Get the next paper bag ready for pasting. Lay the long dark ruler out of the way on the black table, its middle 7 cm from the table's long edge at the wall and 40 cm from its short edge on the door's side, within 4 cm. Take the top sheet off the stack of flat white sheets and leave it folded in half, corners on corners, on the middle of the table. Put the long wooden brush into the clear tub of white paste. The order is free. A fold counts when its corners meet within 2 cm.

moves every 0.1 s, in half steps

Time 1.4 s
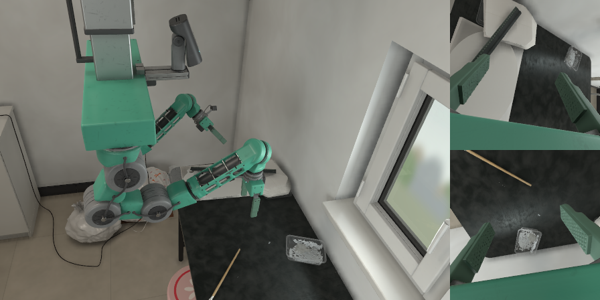C537 R544744492501600500472500596104e461718461 L519751605572568486519461410104e406754565

hold
B500500502
B500501509
B500502518
B500503527
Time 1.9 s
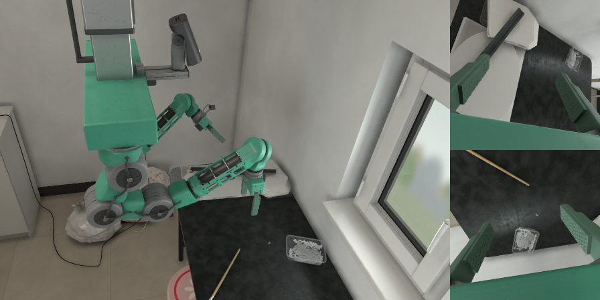C537 R544744494501600500471500596104e463718463 L517751607573567487520461410104e405754565

B500504535
B500505543
B501506551
B501507558
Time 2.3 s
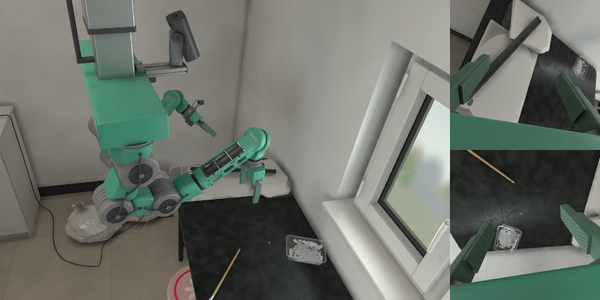C537 R545744512500600500458500591104e468717470 L502751620574567497532461414104e398754564

B502508563
B502509568
B502509574
B503509577
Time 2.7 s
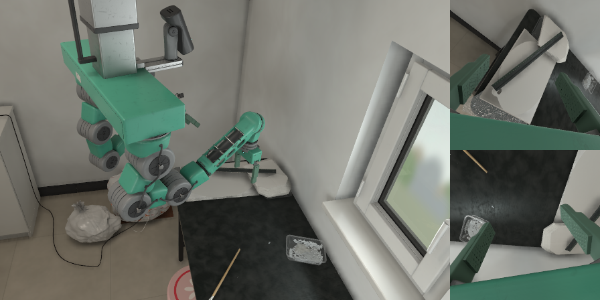C537 R541744540500600500441500580104e475717483 L478751638573567512549461422104e387754561

B504509580
B504510582
B504510582
B504510582
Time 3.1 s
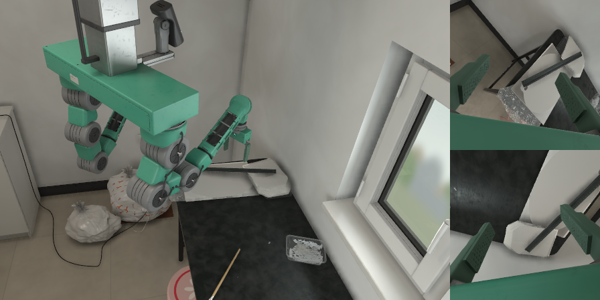C537 R531744573500600500423500563104e481717501 L446751651568567530567461436104e376754555

B504509580
B504509578
B504509575
B504508571
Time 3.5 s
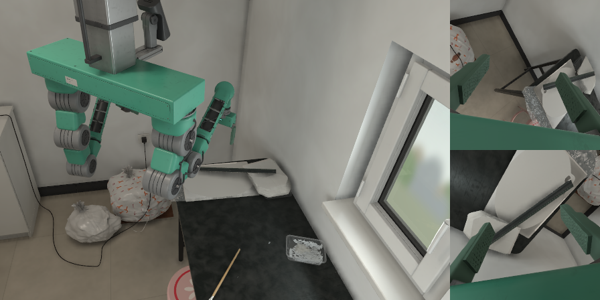C537 R514744600500600500410500543104e482717518 L412751657559567545580461454104e367754547

B503507566
B503507559
B503506553
B502506546
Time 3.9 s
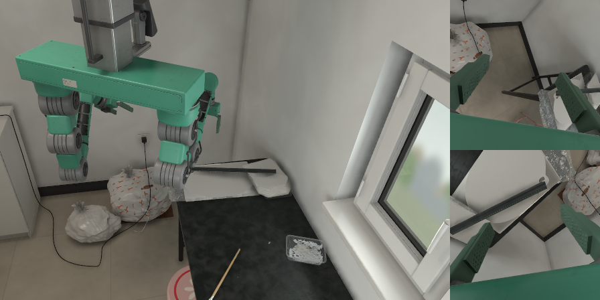C537 R496744618500600500403500526104e480717532 L386751655550567555587461469104e362754539

B502505537
B502503529
B501502521
B500501512
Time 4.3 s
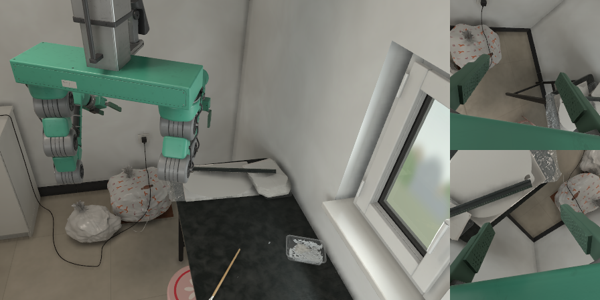C537 R486744626500600501401500517104e477717539 L373751653544567559589461477104e360754534

hold
hold
hold
hold
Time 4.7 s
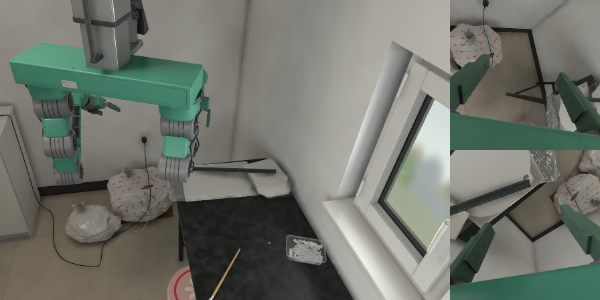C537 R485744627500600501401500516104e477717539 L372751653544567559589461478104e360754534

hold
R500500500500476500500
R500500500500448500500
R500500500500422500500
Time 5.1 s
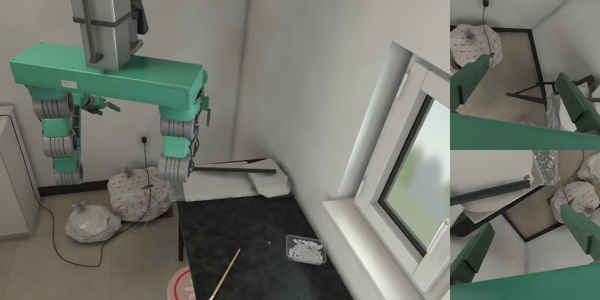C537 R485744627500600501400500499104e477717539 L372751653544568559590461478104e360754534

R500500500500406500500
R500500500500400500500
R500500500501400499500
R500500500501414499500
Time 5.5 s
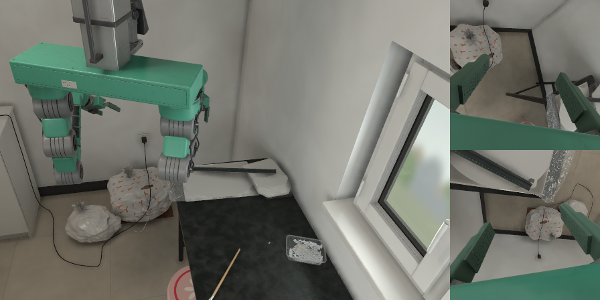C537 R485744627500600501418500442104e477717539 L372751653544568559590461478104e360754534

R501502499499432499500
R511512498496460493500e500512506 Le501500499
R523528496495480486500e497520503
R536544492493488477500e497524500 Le500502503
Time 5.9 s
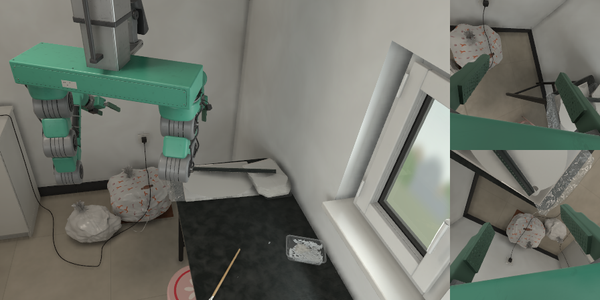C537 R487746626504600500449501414104e477719539 L372751653544567559590461478104e360754534

R547554490490490471500
R551558491489488467500
R554562489488486465500
R557564489488486465500
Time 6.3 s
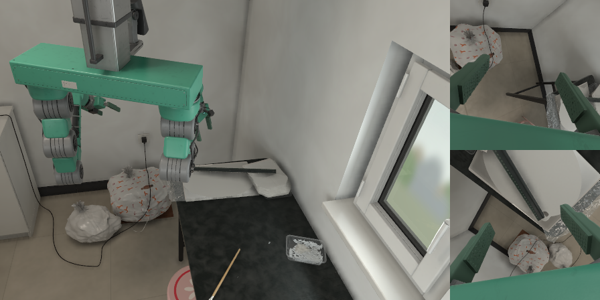C537 R498759624528596493459505409104e476725538 L372751653544568559590461478104e360755534

R557564489488486465500e496524487
R554562492488486465500
R553562490488486465500
R554562492489486464500
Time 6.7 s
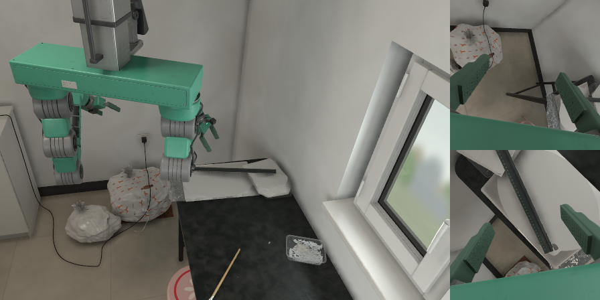C537 R510772622551585488470505405104e476730536 L372751653544568559590461478104e360754534

R554558492489486464500
R554560492489486464500
R553558493488486465500
R550554493489486467500
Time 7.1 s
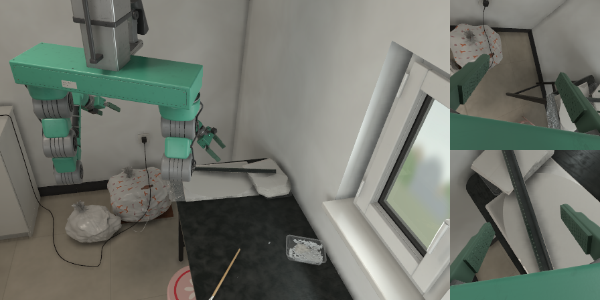C537 R521785620572568488480503402104e475736534 L372751653544568559590461478104e360754534

R546548494490486471500
R534538496493490477500
R524528497495494483500
R513514499498496491500
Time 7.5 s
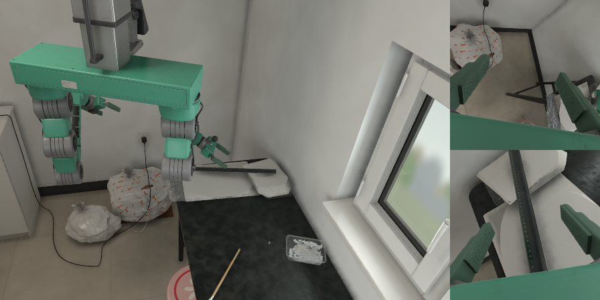C537 R528792620583555490487500401104e476739533 L372751652544568559590461478104e360754534

hold
hold
hold
hold
R511496482
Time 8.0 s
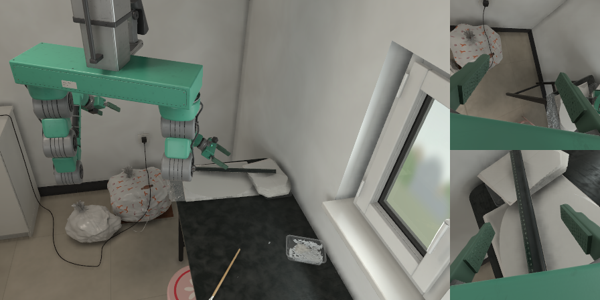C537 R529794619584553490489500401104e476740533 L372751653544568559590461478104e360754534

R525492462
R540490437
R549488423
R554486414
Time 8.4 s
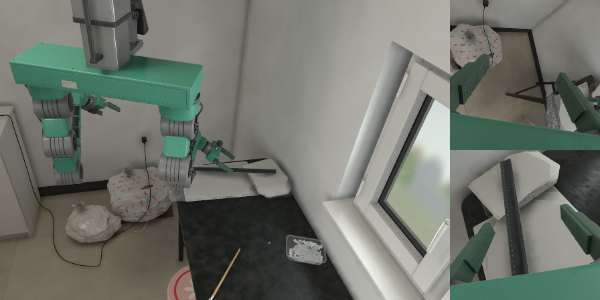C537 R535792610584554491489500401104e476740521 L372751653544567559589461478104e360754534

R557484411
R559484410
R560484408
R559486407
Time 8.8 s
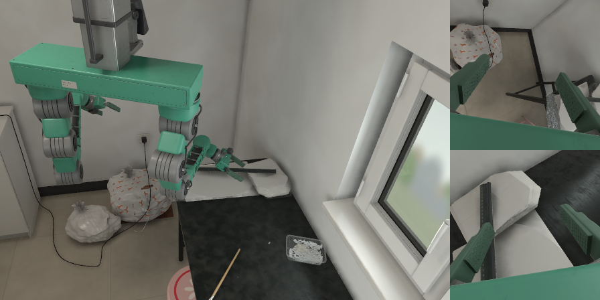C537 R549788589584554491489500401104e472738505 L372751653544568559589461478104e360754534

R557490408e458502441 Le500498500
R557492408e450514451 Le500496500
R559494410500502497495e444516464 Le501496499
R557496408500502500500e440512481 Le500496497
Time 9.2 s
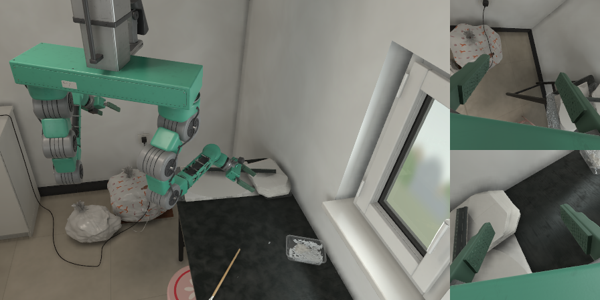C537 R560787572584554491489500401104e462739494 L372751653544568559589461478104e360754534

R557498408501504504487e441504500
R557502408502506509500e445506520 Le500498500
R556506407501508510479e454504536
R557506408501510510500e468506548
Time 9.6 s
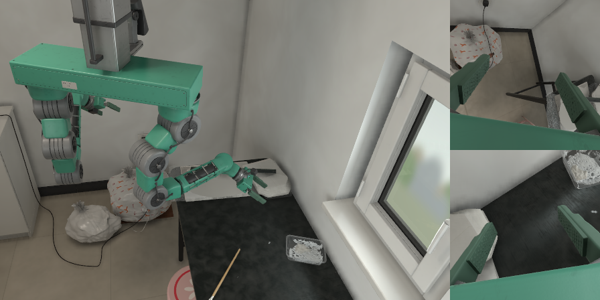C537 R573787551581558488485500401091e450740497 L372751653544567559589461478104e360753534

R557510405502510511484
R556512407502508511500
R557512408504508510490
R556514407502508511500
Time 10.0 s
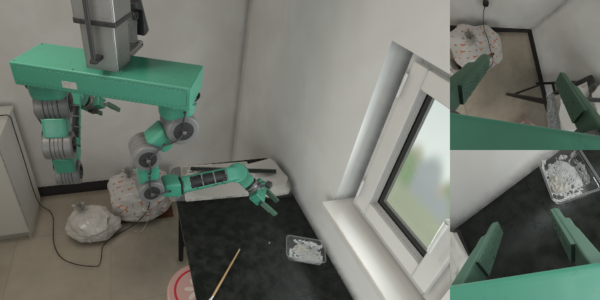C537 R585789531575564485479501402071e448742509 L372751653544567559589461478104e360754534

R556512407501508510489
R556512410501508510500
R554514408502510511491
R553512415502508511500
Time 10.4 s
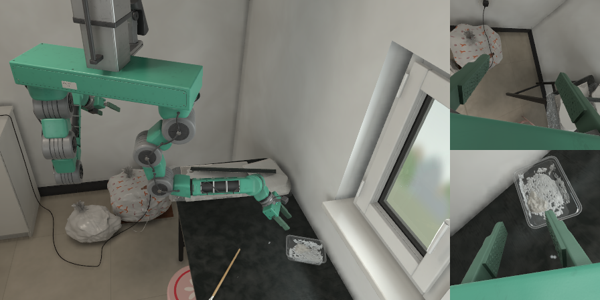C537 R595792514570569482474501403058e459745518 L372751653544567559589461478104e360754534

R547510423502508509494
R536510438501506507500
R525506456500504506500
R513502478
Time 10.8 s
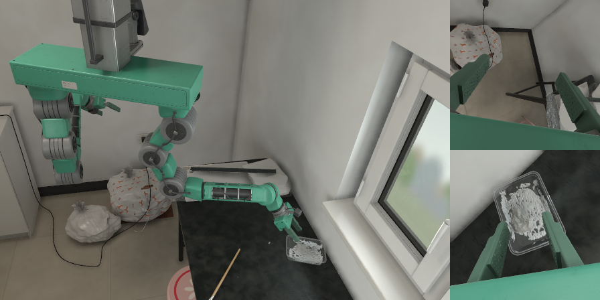C537 R605794498564574480469500405049e470746519 L372751652544568559589461478104e360754534

hold
hold
hold
hold
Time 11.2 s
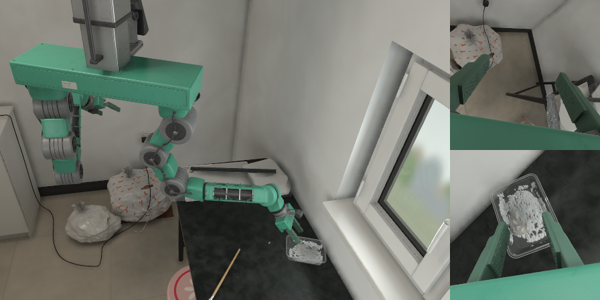C537 R605794497564574479469500405049e471746519 L372751653544568559590461478104e360754534

R499508501503498506500
R496518501505494514500
R493526501504490523500
R490532504507488529500
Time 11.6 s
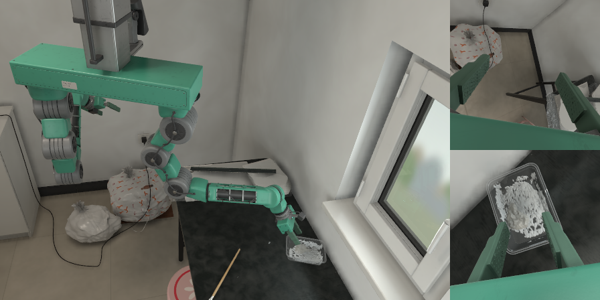C537 R604798497555582484474499403049e474746519 L372751653544568559589461478104e360754534

R486536505508488533500
R486534505508488533500
R488530505507488532500
R490530504507488529500
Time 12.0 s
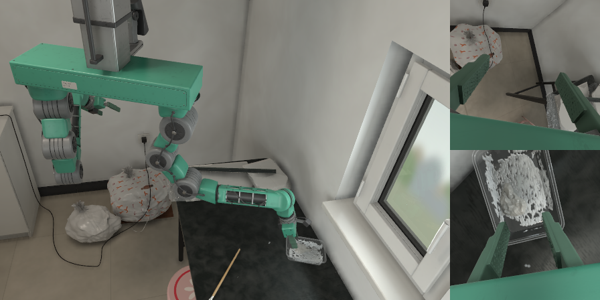C537 R602805498536593493483499401049e484745517 L372751653544568559589461478104e360754534

R490534501506492524500
R489542499505498520500
R486542502502500517500
R484536503501500513500
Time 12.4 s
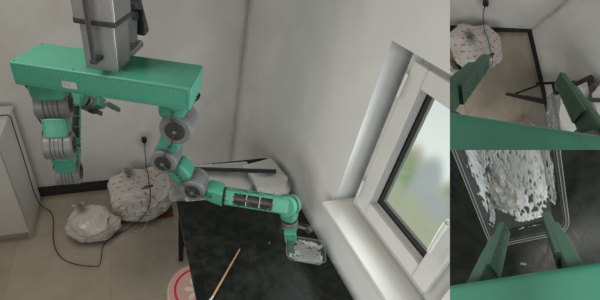C537 R599813499523597496485500401049e491744516 L372751653544568559589461478104e360754534

R484520501501496507500
R481508493500490503500
R477502486500484500500
R477502483500478500500
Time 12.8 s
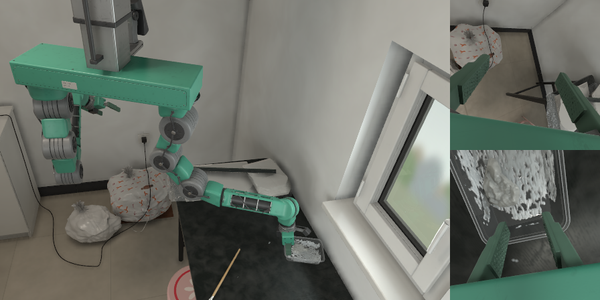C537 R595815497521598498494500400049e490744516 L372751653544568559590461478104e360754534

R477500480500476500500
R478498479500476500500
R478500479500476500500
R478502479500474500500
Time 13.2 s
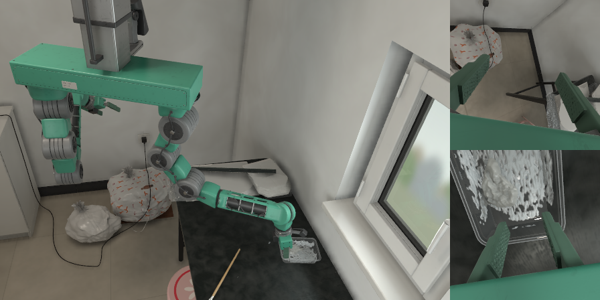C537 R591815493521598502512500401049e487744516 L372751653544568559590461478104e360754534

R481502482500478500500
R485500486500484500500
R492500494500492500500
R497500497
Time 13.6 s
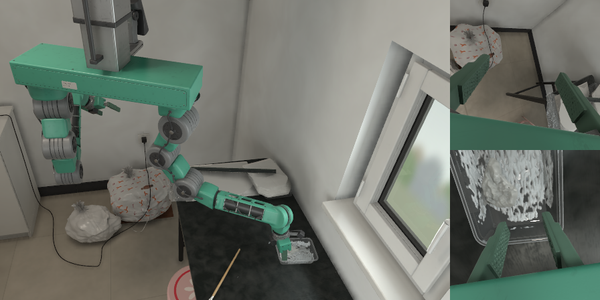C537 R588815490521598504521500402049e485744516 L372751653544568559590461478104e360754534

hold
R500500500
hold
R501490501
R507472502
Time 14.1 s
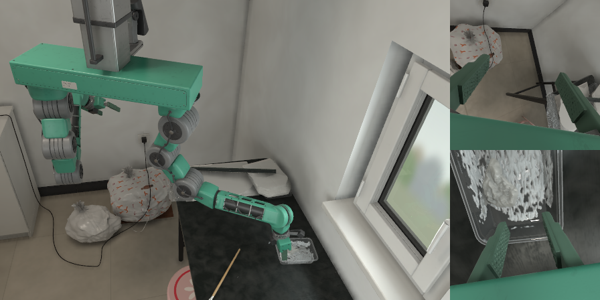C537 R588814490521598504521500402049e485744516 L372751653544568559590461478104e360754534

R505452512501500499503
R494442529502502496500
R479446554500504492508
R463462579499504487500
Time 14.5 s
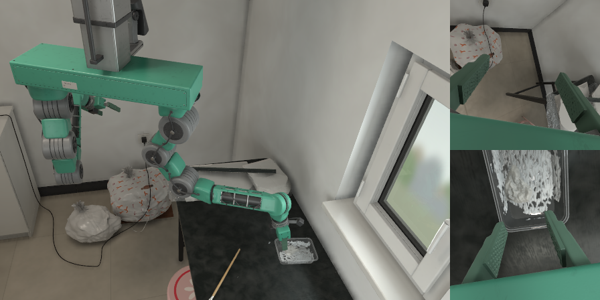C537 R586803498525597504519499402057e480743518 L372751652544568559590461478104e360754534

R454472595499506484505
R452476597501506483500
R452476597502506482506
R454476595504506483500
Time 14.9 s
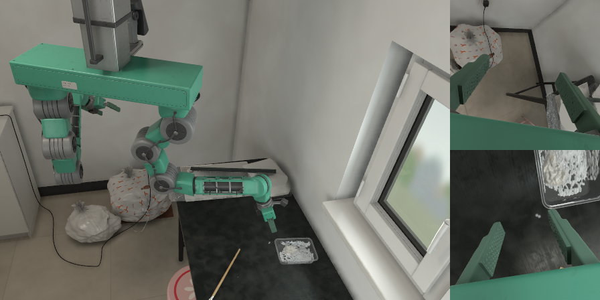C537 R577798516536593503515497401067e460742520 L372751653544568559590461478104e360754534

R454476598502506485506e421492472 Le500498500
R454476595501506483500e434502457 Le500496500
R454480595501506483506e446504443 Le500496500
R452482597502506482500e467504433 Le500496500
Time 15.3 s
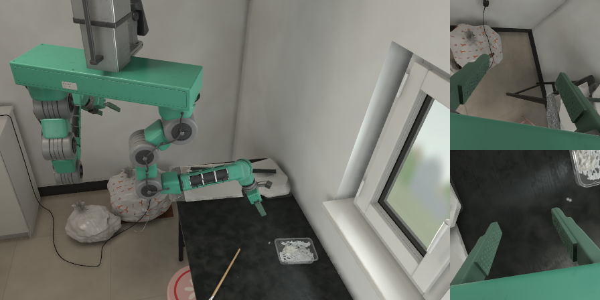C537 R566792539549587501510496401078e446741511 L372751653544568559590461478104e360753533

R452484597502506482506e488500424 Le500496500
R454486595502508485500
R454490598502508485504
R454492601502506482500
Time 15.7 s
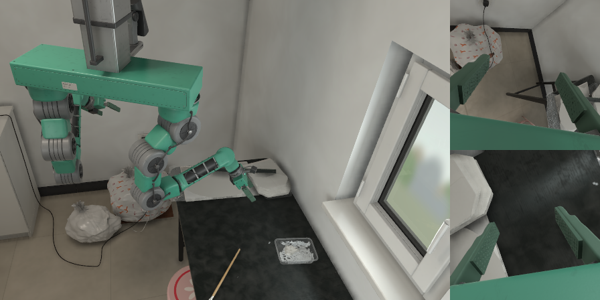C537 R558790556558582499505496400087e448741496 L372751653544568559590461478104e360753533

R452494599502506482503
R451496598502506485500
R451498601502506485503
R451502601501506483500
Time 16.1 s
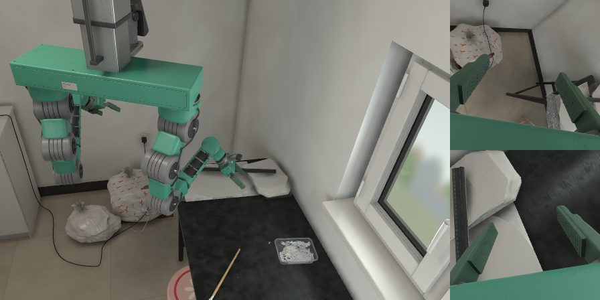C537 R547789577568573497500497400093e463745493 L372751652544568559590461478104e360753533

R451504598501506483503
R451504595501506483500
R451506598501506483504
R451506598501506483500
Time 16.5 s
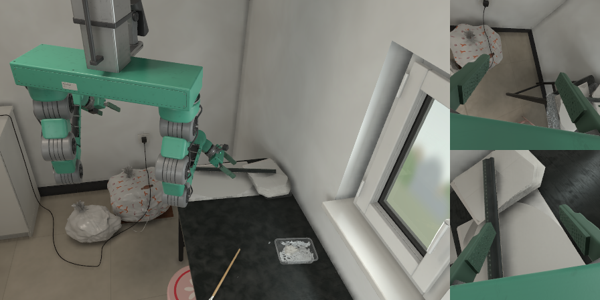C537 R536790599578563494494498400100e474749507 L372751652544568559590461478104e360753533

R453506594502506485500
R454506587502506485500
R462504574502504487504
R470502556500502492500
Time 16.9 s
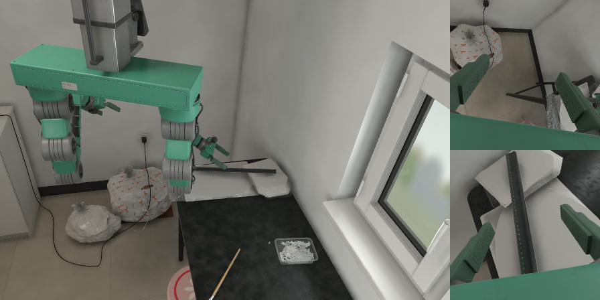C537 R527791617584554491490500401104e475751526 L372751653544567559590461478104e360753533

R484502533500502494500
R494502514
hold
hold
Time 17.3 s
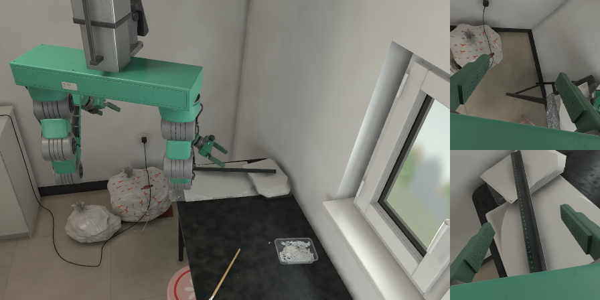C537 R525791620585552490489500401104e475750531 L372751653544568559590461478104e360753533

hold
hold
R516518497500500500485
R531536496500500500463
R543550494
